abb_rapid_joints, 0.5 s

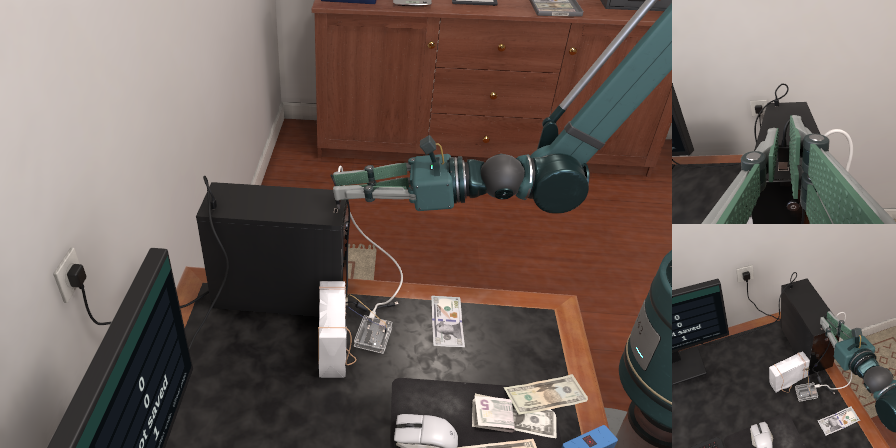R joints -4 15 153 -21 11 -155, 829 33 324, 99 0 -17, -1 -100 -5, 14. Torso joints 93. Camera 735 1076 1065, 9 -78 -62, -99 -11 0
MoveAbsJ [-3.9,14.9,152.9,-21.4,10.7,-155.1], vmax, fine, tool0;
g_MoveTo 13.8;
Set_torso [92.8];

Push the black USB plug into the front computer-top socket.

MoveAbsJ [-3.9,16.4,153.9,-21.7,10.7,-154.7], vmax, fine, tool0;
g_MoveTo 0.5;
